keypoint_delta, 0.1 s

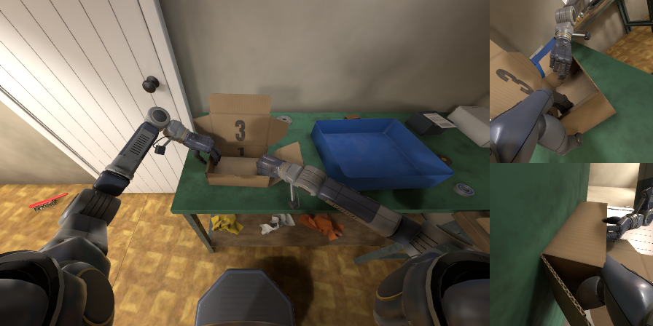R 88 518 431, 7 57 82, -100 0 8, 0, tips 14 38 124, 23 50 125, 7 50 124, -10 43 56, -22 41 51. L -141 502 430, 15 99 2, -99 15 5, 31, tips 15 -23 125, 24 -69 125, 7 -70 126, -10 -39 68, -21 -39 59. Base. Head 0 50. Camera 554, 0 77 64, 100 0 0

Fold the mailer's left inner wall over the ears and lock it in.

R501505501505497502496497503t500499500i500501500m499501500r500499500l501499501 L505510502492499495501500494t500500500i500500500m500500500r499497506l500500500 B500500500
